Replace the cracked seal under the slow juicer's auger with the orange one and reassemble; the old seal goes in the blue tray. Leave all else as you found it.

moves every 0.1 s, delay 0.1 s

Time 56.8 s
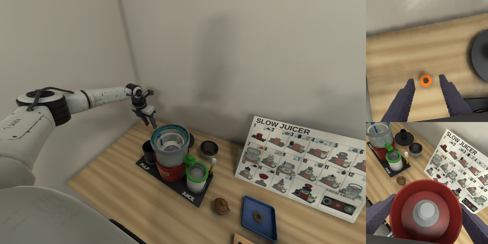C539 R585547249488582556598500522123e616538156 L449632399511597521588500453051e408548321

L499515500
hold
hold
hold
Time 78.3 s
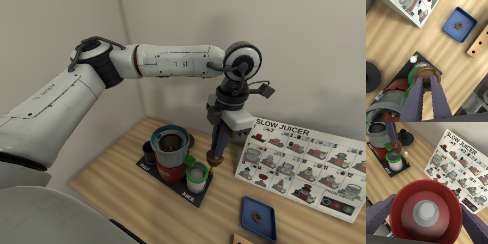C539 R585549249488582556598500522123e616538155 L526581315500600500529500404015e451520326

L474465524
L466472523
L458482520
L453491518
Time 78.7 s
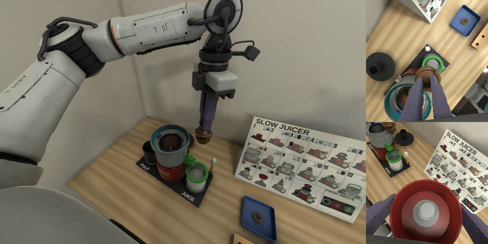C539 R585548249488582556598500522123e616538155 L512564327500600500529500404015e436514324

L451499516
L453507514
L463523511
L476537507e474517496
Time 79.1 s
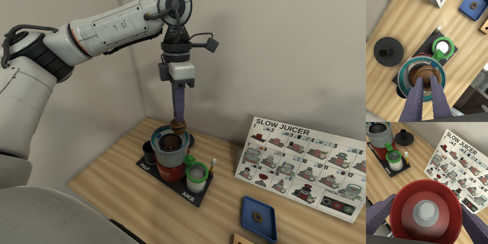C539 R585548249487582556598500522123e616538155 L491565334501600500529500404015e418520322

L488543504
L496541501
L500530500
L501517500
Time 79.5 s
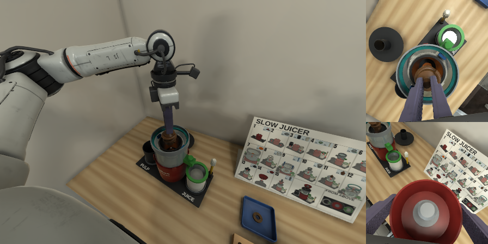C539 R585548249488582556598500522123e616538155 L486584335500600500529500404015e413527322

L500508499
hold
hold
hold
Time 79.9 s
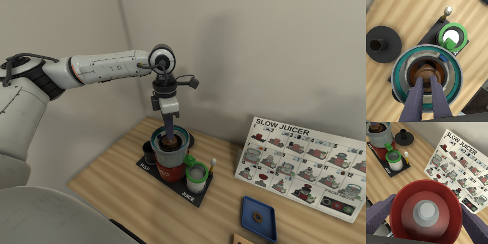C539 R585548249488582556598500522123e616538155 L487587335500600500529500404015e413528322

L500503500
L500507500
L500510500
L500510500
L500510500
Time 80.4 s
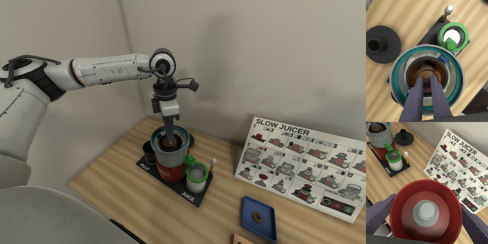C539 R585548249488582556598500522123e616538155 L487590335500600500529500404015e413530322

L499510500
L499509500
L499507500
L499504500
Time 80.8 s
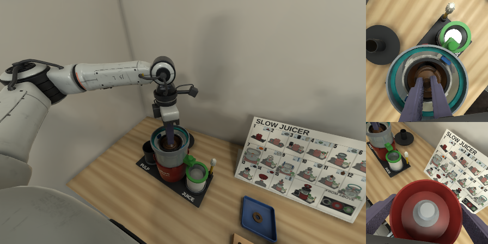C539 R585548249488582556598500522123e616538155 L487594335500600500529500404015e412531323

hold
hold
L500500500500500501521
hold
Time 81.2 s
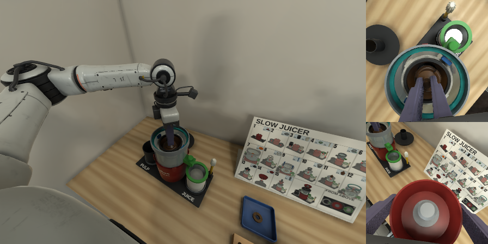C539 R585548249488582556598500522123e616538155 L487595335500600500529500404015e413532323

hold
hold
hold
L500500500
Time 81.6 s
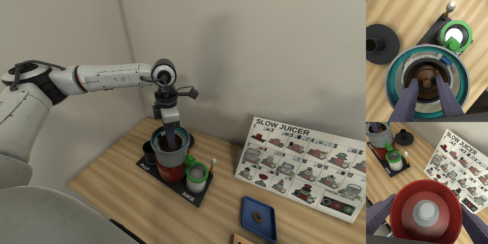C539 R585548249488582556598500522123e616538155 L487595335499600500529500404036e413532323

L500499500
L500494500
L500487501
L501476504
L503468511500500500540e506485500
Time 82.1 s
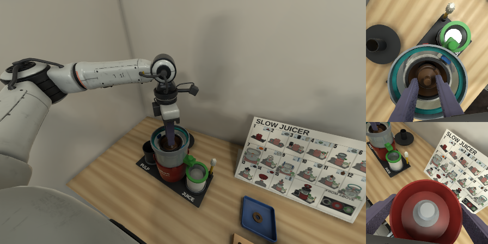C539 R585548249488582556598500522123e616538155 L486591336499600500529500404036e413531323

L506475527500500500540
L510488542500500500540
L511497549500500500540
L511501550500500500540
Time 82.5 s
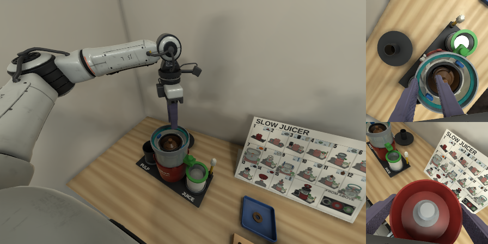C539 R585548249488582556598500522123e616538155 L491582352500600499529499404057e422526325

L511505550501500500525
L511510549
L511519546
L510527542
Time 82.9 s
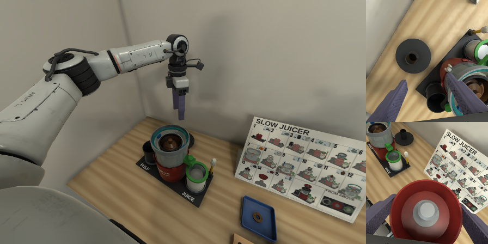C539 R585548249488582556598500522123e616538155 L496586373500600499529499404082e437529328

L507537532
L504545521
L502550510
L501552504
